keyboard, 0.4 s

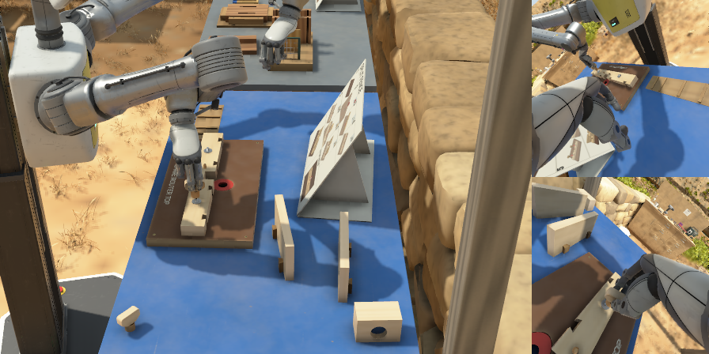R -189 1028 1574, 1 100 0, 12 0 -99, 13, tips 16 34 134, 26 63 136, 7 64 135, -11 46 60. L 11 950 2093, 0 100 0, 55 0 84, 19, tips 16 -25 122, 17 -76 124, 7 -47 80, -11 -44 71. Camera 1923, -1 54 84, 100 1 0

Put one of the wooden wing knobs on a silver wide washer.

R> d1 f12 w2 l1 x13
